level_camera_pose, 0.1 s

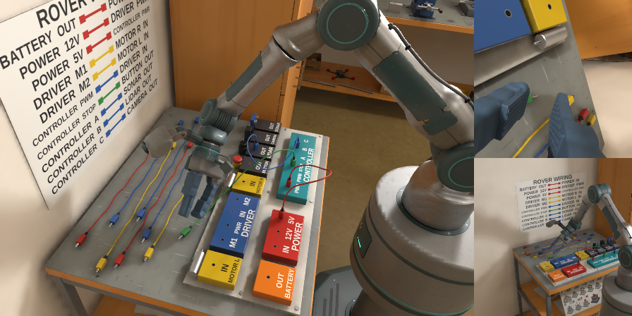R -87 656 565, -27 64 -71, -69 -65 -32, 26. Base. Camera 726, 4 65 76, 100 -5 0
R478664391473564429431435468026 B500500500

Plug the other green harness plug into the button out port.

R479665392466559426416446495026
